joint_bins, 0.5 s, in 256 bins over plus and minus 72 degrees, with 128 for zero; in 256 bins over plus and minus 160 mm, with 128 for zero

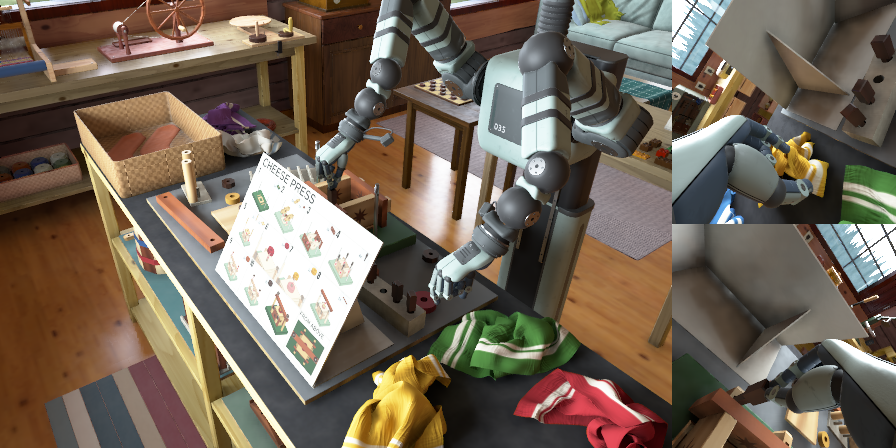R joints 145 14 26 117 34 8 4, 532 -173 1009, 5 -1 -100, 99 -11 5, 0, tips 13 33 105, 15 43 106, 6 37 62, -8 34 55. L joints 131 -12 -36 101 -47 5 -10, 563 244 979, 0 0 -100, -95 31 0, 24, tips 13 -14 104, 13 -64 105, 5 -37 62, -8 -34 56. Torso joints 736. Base. Camera 1167 745 1633, -48 -68 -55, -82 58 0

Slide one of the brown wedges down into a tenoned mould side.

120 127 126 128 126 135 129 0 129 133 126 129 121 126 128 128 126 128 128 125 128 128 128 127 128 128 129 74 128 128 128 128 128 128 128 128 128 128 128 128 128 128 128 128
